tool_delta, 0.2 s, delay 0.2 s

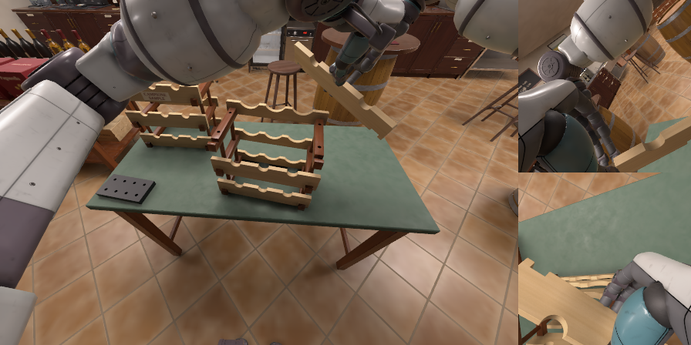R 206 205 508, -77 46 -44, 26 86 44, 60, tips 21 14 153, 30 94 154, 6 94 155. L 206 147 418, 18 88 44, -78 40 -48, 43, tips 21 -26 153, 30 -90 154, 5 -90 154. Base. Head 5 50. Camera 592, 0 77 64, 100 0 0

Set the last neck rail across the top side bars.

R503483506507499498486t503531495i500481496m500490497 L500500500500500500501t500500500i500500500m500500500 B500500500 E500500
